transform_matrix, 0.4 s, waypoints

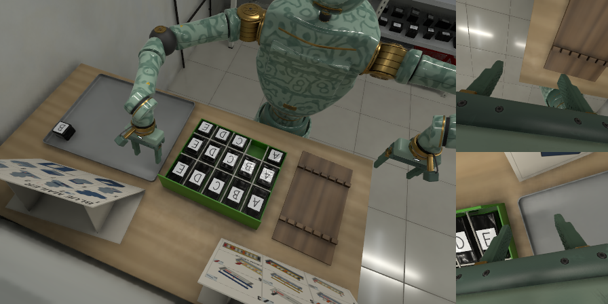R 637 -394 105, 25 0 -97, -1 -100 0, 70. L 415 360 180, 0 0 -100, 0 -100 0, 89. Base. Camera 937 -20 880, -47 -15 -87, -37 93 4
right matrix: 0.968 -0.014 0.251 0.637 -0.015 -1.000 0.000 -0.394 0.251 -0.004 -0.968 0.105; gripper: 0.070
left matrix: 1.000 0.001 -0.003 0.415 0.001 -1.000 0.004 0.360 -0.003 -0.004 -1.000 0.180; gripper: 0.089
base: 0.000 0.000 0.000

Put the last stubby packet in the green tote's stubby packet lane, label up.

right matrix: 0.936 -0.007 0.351 0.638 -0.006 -1.000 -0.005 -0.558 0.351 0.003 -0.936 0.110
left matrix: 1.000 0.001 -0.003 0.415 0.001 -1.000 0.005 0.360 -0.003 -0.005 -1.000 0.180
